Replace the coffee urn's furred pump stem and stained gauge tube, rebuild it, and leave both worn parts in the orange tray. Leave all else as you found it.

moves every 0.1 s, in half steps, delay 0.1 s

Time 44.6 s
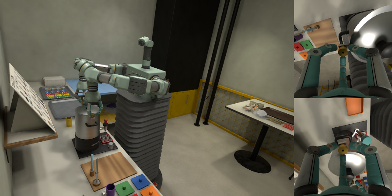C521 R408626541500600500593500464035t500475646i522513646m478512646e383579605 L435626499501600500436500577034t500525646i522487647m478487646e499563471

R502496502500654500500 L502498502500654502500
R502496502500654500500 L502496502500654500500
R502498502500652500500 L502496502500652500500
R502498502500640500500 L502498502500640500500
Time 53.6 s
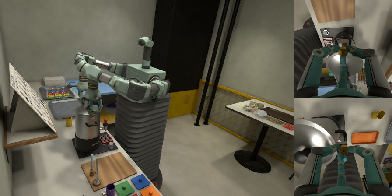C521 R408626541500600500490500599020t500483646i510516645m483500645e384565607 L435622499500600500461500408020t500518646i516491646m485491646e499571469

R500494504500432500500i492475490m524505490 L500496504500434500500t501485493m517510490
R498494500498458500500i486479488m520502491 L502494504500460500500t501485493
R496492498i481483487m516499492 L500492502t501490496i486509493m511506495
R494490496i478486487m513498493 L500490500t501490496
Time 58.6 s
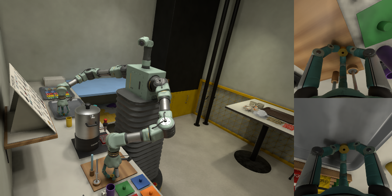C521 R336697619501600501550500414020t500483646i519510646m488508646e385608660 L477696453500600500565500424020t500518646i517492646m485491646e543614463

Rt500501500i499500500m501500500 Lt500501500i500501500m501500500
Rt500498500i501501500m499501500 Lt500502500i501499500m499499500
Rt500497500i502501500m497502500 Lt500503500i502499500m498499500
Rt500496500i503501500m496503500 Lt500503500i503498500m497498500
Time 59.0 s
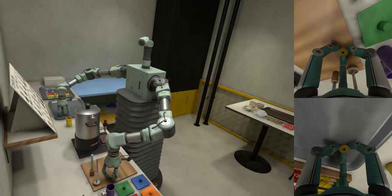C521 R336697619501600501550500414024t500481646i521512646m487509646e385608659 L477696453500600500565500424024t500521646i518491646m484490646e543614463

Rt500491500i507503500m490506500
Rt500491500i507504500m489506501 Lt500502500
Ri503502500 Lt500502500i502499500m498499500
Rt500496501i500501500m494502501
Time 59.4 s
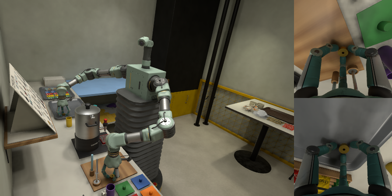C521 R336697619501600501550500414042t500472646i528515646m477514646e385608659 L477696453500600500565500424029t500523646i520490646m482489646e543614463

Li502499500
Lt500499500i501500500
hold
R502490500 L502488500
R502476500 L502472500i499500500
R502446500 L502456500t500501500
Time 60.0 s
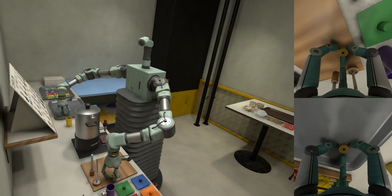C521 R336696619501600501550500414045t500470647i527515646m474515647e385607660 L477695452500600500565500424030t500523646i521489646m481489646e543614463

R502410502 L502446502i500499500m498499500
R502376502 L502454502t500502501i501499501m498499501
R504350502500502500500 L502468502
R504334500e500422526 Li501499501
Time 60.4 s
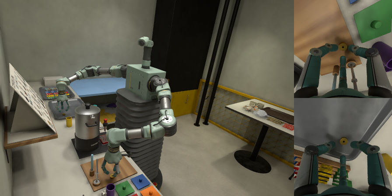C521 R335679619501600501550500414045t500470647i526515646m474515647e385599665 L477687453500600500565500424033t500525647i522488647m479488646e545610462

R504326500e497420516 Li500499500
R506326496500502498500
R511326489500504498500 L502498500
R522330478
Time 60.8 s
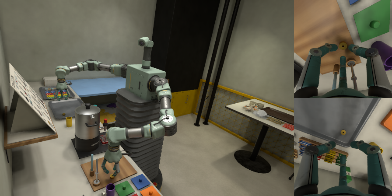C521 R336652618501600500549500413045t500470647i526515646m474515647e385586668 L477687453500600500565500424034t500525647i522488647m479487647e545610462

R535334463500504500500
R552346446500504500500
R566360427
R581382409500504500500
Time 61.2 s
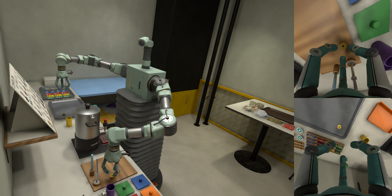C521 R343627610501600500547500412045t500470647i526515646m474515647e385576666 L477687453500600500565500424034t500525647i522488647m479487647e545610462

R594404394
R603428384500504500500
R609450377
R613468375500504498500
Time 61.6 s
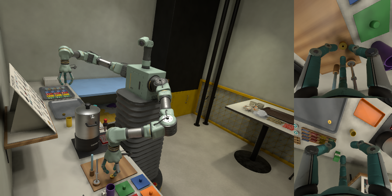C521 R358613592500600500545500411045t500470647i526515646m474515647e383570657 L477687452500600500565500424034t500525647i522488647m479487647e545610462

R614480373
R616486372500504498500
R616488372
R616490372500504500500
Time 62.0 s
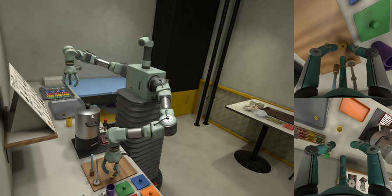C521 R376611572501600501544500410045t500470647i526515646m474515647e380568640 L477687452500600500565500424034t500525647i522488647m479487647e545610462

R616488371
R614490371498504500500
R614488371498504498500
R614490373
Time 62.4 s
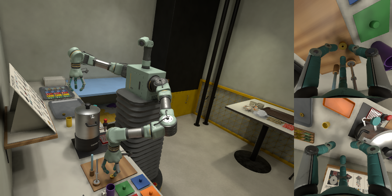C521 R395609550500600501542500409045t500470647i526515646m474515647e381567617 L477687452500600500565500424034t500525647i522488647m479487647e545610462

R615490375
R611490379
R603488386
R587490405
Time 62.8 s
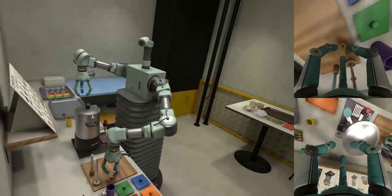C521 R413608530501600501541500409045t500470647i526515646m474515647e389566594 L477687452500600500565500424034t500525647i522488647m479487647e545610462

R565492431
R539494459498502500500
R519496482
hold
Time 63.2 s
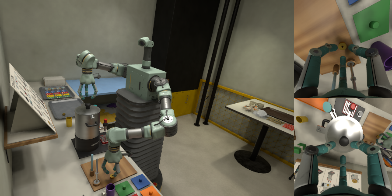C521 R421607520501600501541500409045t500470647i526515646m474515647e395565584 L477687452500600500565500424034t500525647i522488647m479487647e545610462

hold
hold
hold
R502512504500498502500t500498500i502501500m498501500
R502528504
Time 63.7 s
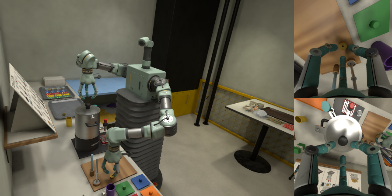C521 R421607520501600500540500409045t500470647i526515646m474515647e396565583 L477687452500600500565500424034t500525647i522488647m479487647e545610462

R502554506m498501500
R500568506
R500566506
R500550504
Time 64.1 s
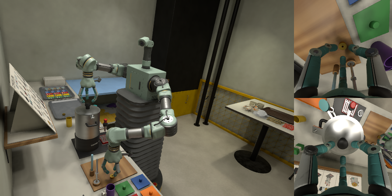C521 R422616520500600500541500409049t500468647i528516646m472516647e394572583 L477687452500600500565500424034t500525647i522488647m479487647e545610462

R500528504
hold
hold
hold
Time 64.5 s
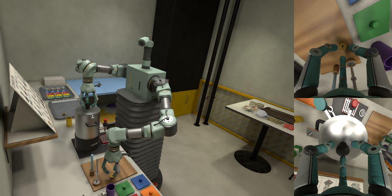C521 R422621520500600500541500409049t500468647i528516646m472516647e393575583 L477687452500600500565500424034t500525647i522488647m479487647e545610462

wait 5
Rt500506500i496498500m505497500 Lt500502500i501499500m498499500
R498498504
Rt500506500i496498500
Rt500506500i496498500m505497500
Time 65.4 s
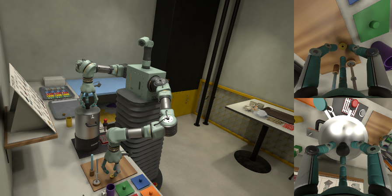C521 R421621520500600500541500409041t500473647i525515646m476514647e393575584 L477687452500600500565500424036t500527647i522487647m477487647e545610462

Rt500506500i496498500m505497500
Rt500506500i496498500m505497500
Rt500501499i496498500m501500499
Rt500504498i497498499m505497498
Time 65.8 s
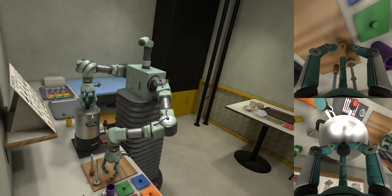C521 R421621520500600500541500409032t500477647i522513647m479512647e393575584 L477687452500600500565500424037t500527647i522487647m477486647e545610462

Rt500511495i489493495m513492494
Rt500514494i486491493m517490492
Ri486492493
Rm515491493
R502496504t500512495 L500488502
L500474502
L500442502
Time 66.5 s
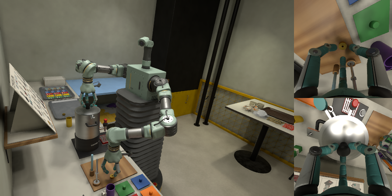C521 R421621520500600500541500409030t500478646i521512646m480512647e393575584 L477686452500600500565500424037t500527647i522487647m477486647e545609462

L500406504
L500370504e507434487
L500344504e507422487
R500490504 L500328502e499412488
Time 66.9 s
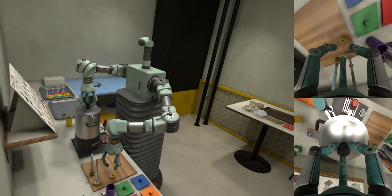C521 R421621520500600500541500409030t500478646i521512646m480512647e393575584 L477669452500600500565500424037t500527647i522487647m477486647e547600460

R500482504 L500320504
R498462506 L497320508
R497438508 L489322519
R486430525t500513495i485492493m516490492 L471338540
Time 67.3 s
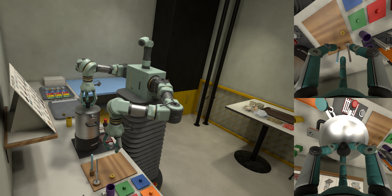C521 R421617520500600500541500409030t500478646i521512646m480512647e394572584 L476640453500600500565500424037t500527647i522487647m477486647e547586459

R470442553t500514494i483491492m518489491 L447362570
R449464586t500516493i481489490m520488489 L423400598
R427482616i480489489m521487488 L403436622
R414494635t500516493 L392464635
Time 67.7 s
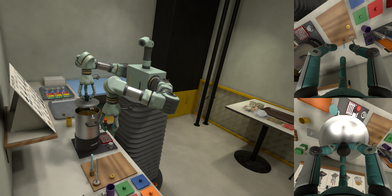C521 R414610531500600500541500409030t500479646i521512646m480512647e389567595 L466622465500600500565500424037t500527647i522487647m477486647e534577459

R409498646 L389482639
R409500648 L389488641
R411500649 L391490639
R411500649500498502500 L391490641
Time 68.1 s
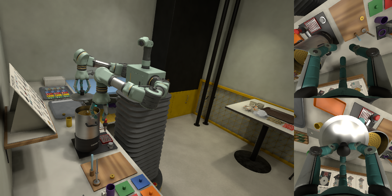C521 R399610554500600500541500409030t500479646i521512646m480511646e381568620 L448619488501600500565499424037t500527647i522487647m477486647e512575464

R411500649 L391490641
R409500648 L394492637
R409500648 L400492628
R409498648 L416494607
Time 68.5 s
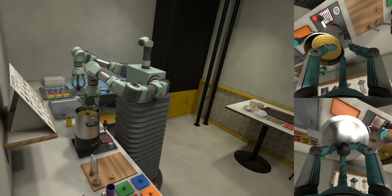C521 R384611578500600499542500409030t500479646i520512646m480511646e381569646 L430618510501600500565499424037t500527647i522487647m477486647e489575475

R411498645 L438494579
R413498645 L464494547
R413498643 L486496521
R413500643
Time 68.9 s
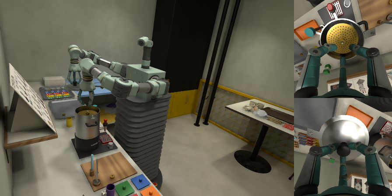C521 R368611602500600499542499409030t500479646i520512646m480511646e386571668 L421618520501600500565499424037t500527647i522487647m477486647e479574483

R411500645502498500500 L502498502
R411504645
R411510645
R413524643
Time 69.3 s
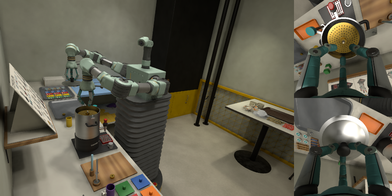C521 R353612625500600500543499409030t500479646i520512646m480511646e392573681 L421618520500600500565500424037t500527647i522487647m477486647e478574483

R415540639
R422562631
R429588618
R440612599
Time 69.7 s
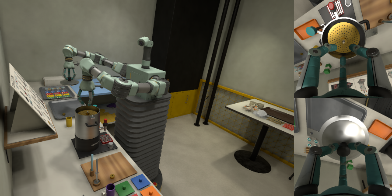C521 R340622647501600500543499410030t500479646i520512646m480511646e396578687 L421618520500600500565500424037t500527647i522487647m477486647e478574483

R452634580
R466648557
R479658538
R490664521
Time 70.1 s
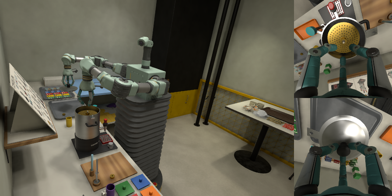C521 R332645658501600500543500410030t500479646i520512646m480511646e396584688 L421618520500600500565500424037t500527647i522487647m477486647e479574483

R497668508e482536475
R502664500
R504656498
R504632498i481488490
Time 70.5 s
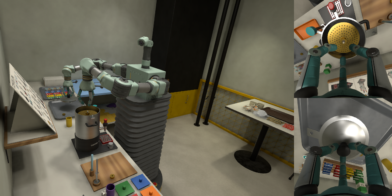C521 R331672660501600500543500410030t500479646i520512646m480511646e394590684 L421618520500600500565500424037t500527647i522487647m477486647e479574483

R504602498
R504568498
R506542498
R506522498
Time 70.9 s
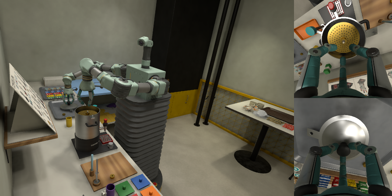C521 R331687660500600500543500410030t500479646i521512646m480511646e392596680 L421618520500600500565500424037t500527647i522487647m477486647e479574483

hold
R504500500
hold
hold
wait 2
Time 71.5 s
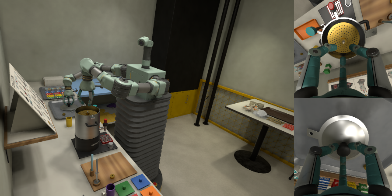C521 R332689659500600500543500410030t500479646i521512646m480511646e391597680 L421618520500600500565500424037t500527647i522487647m477486647e479574483

L504498498
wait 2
R502498500t500508497i490494496m511494495 L506514498
Rt500501500i499500500m501500500 L508536497
Rt500498500i501501500m499501500 L508566497
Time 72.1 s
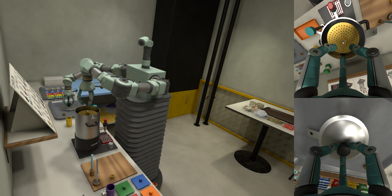C521 R332689660500600500543500410031t500478647i521513646m480512647e391597680 L421620520500600500565500424037t500527647i522487647m477486647e479575482

R504496498t500497500i502501500m498501500 L506586500
R504482498t500496500i503501500m497501500 L504582500
R504464498t500491500i507504500m493503500 L504562500
R504448500i506503500m494503500 L504534500498500502500
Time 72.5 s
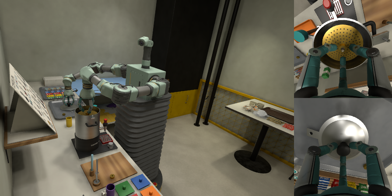C521 R331687659500600500543500410040t500473647i525514646m476514647e392596680 L421633520501600500565500424037t500527647i522487647m477486647e479585481

R504444502i503502500
R504458500
hold
hold
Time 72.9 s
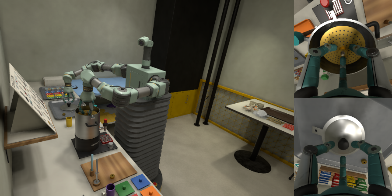C521 R332680659500600500543500410049t500468647i528516646m472516647e393593683 L422635520500600499565500424037t500527647i522487647m477486647e479586481

hold
R502496500
Li501500500
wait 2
R506494498
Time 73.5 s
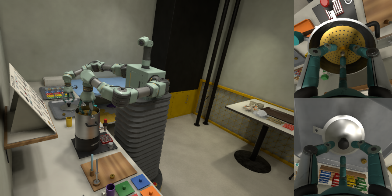C521 R332680659500600500543500410049t500468647i528516646m472516647e393593683 L421635520500600499565500424038t500527647i523487647m477486647e479586481

hold
hold
hold
R504480498t500503500i498499500m503499500 Lt500497500i498501500m502501500
R504460498t500505500i496498500m505498500 Lt500494500i496502500m505503500
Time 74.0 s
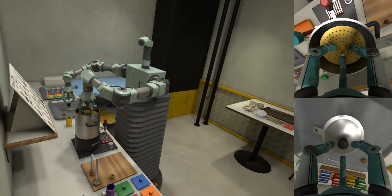C521 R332680659500600500543500410049t500468647i528516646m472516647e393593683 L421635520500600499565500424038t500527647i523487647m477486647e479586481

R504420498500498500500t500505500i496498500
R506384500t500505500i496498500m505497500 Lt500494500i496502500m505503500
R508350495500498500500t500504500i496498500 Lt500494500i496502500m505503500
R511330489500496500500t500502499i498499499m502498499 Lt500494500i496502500m505503500
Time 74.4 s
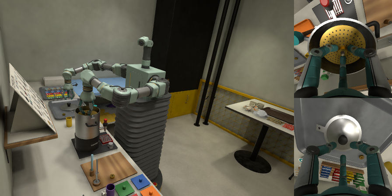C521 R332668659500600500543500410038t500474647i524514646m477513647e395588687 L421635520500600499565500424026t500520647i519489647m482489647e479586481

R520324474500496500500t500506498i492495498m508495497 Lt500494500i496503500m505503500
R531328455500494500500t500502499i498499499m503498499 Lt500499500i500501500m505503500
R547344432500494500500t500506498i493496497m507496497 L502488500t500495497i493504496m507504496
R561362409500494500500t500497501i502501501m497502501e491460483 L502474500t500489494i486508493m513508492
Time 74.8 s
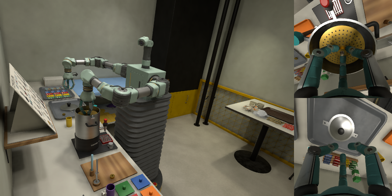C521 R335640654499600500546500411027t500478645i519511645m482510645e397583689 L421635520500600499565500424020t500517648i518490647m485491648e479586481

R577390386500494498500m496502502 L504446500t500486493i483509491m515509490
R588416371500494498500t500496502 L510422497t500490495i487507494m512507493
R597444360500492498500i502501501 L533420483
R599466354500492500500 L560432467t500489495i486508493m514507493
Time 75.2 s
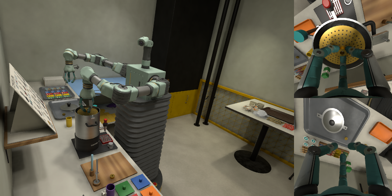C521 R346623636499600500549500413032t500476646i520512646m479512647e395577685 L422627519500600499565500424018t500515646i516491646m486492646e480579481

R600482348500492500500 L598458444t500488494i485509492m516508491e580490442
R602488346500492498500 L627478426t500486493i483510490m517510489e609506427
R604492345500492498500 L648492414e634512421
R602494348500492498500 L657498409m517510490e653508426
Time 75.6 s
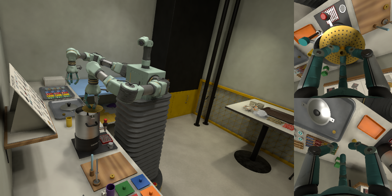C521 R362620612499600500553501415032t500476647i521512646m479512647e388574673 L437620511499600499565500424017t500515646i516491646m486492646e496578470

R603494350 L660502411m517509490
R601494350498494500500 L656512414
R601494350498492500500 L642544423
R600494348 L623580432
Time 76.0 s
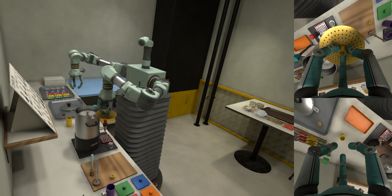C521 R378619587499600501556501417032t500476647i521512646m479512647e381572653 L462621496499600499565500424017t500515646i516491646m486492646e524580460

R602494348500492498500e483488335 L589620453
R600494348500492498500 L554650472
R601494350 L525668488
R599494350498494500500 L510674497
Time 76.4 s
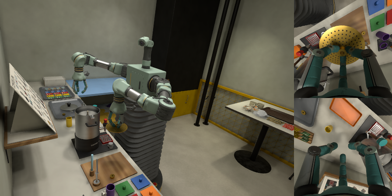C521 R394619562500600501560501420032t500476647i521512646m479512647e380570626 L476641488500600500565500424017t500515646i516491646m486492646e539593459

R599494350498494500500 L504676502500500500500
R599494352 L502676504
R595494360 L502672504
R588494373 L502660504
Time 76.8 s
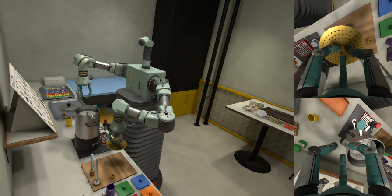C521 R410618537500600501562501421032t500476647i521512646m479512647e386569599 L476670488500600500565500424017t500515646i516491646m486492646e541610462

R568496400 L502630504
R549496432 L502596504
R525496464 L500562504
L500538504
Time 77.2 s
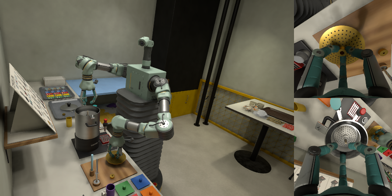C521 R421618521500600501562501421032t500476647i521512646m479512647e394568584 L476691487500600500565500424017t500515646i516491646m486492646e541620465

L500518504
hold
L500500502
hold
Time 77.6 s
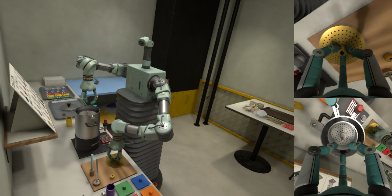C521 R422618520500600500562500421032t500476647i521512646m479512647e394568584 L476695488500600500565500424017t500515646i516491646m486492646e542621466

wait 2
R500500504
R498500506
hold
R498500506
hold
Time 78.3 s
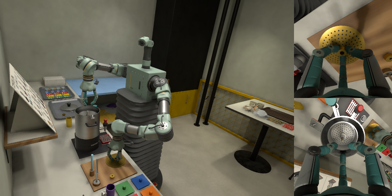C521 R422618520500600500562500421032t500476647i521512646m479512647e394569584 L476695488500600500565500424017t500515646i516491646m486492646e542621466

hold
hold
R500510504 Lt500488494i485509491m516508491
R498526502 Lt500495498i493504497m507504497
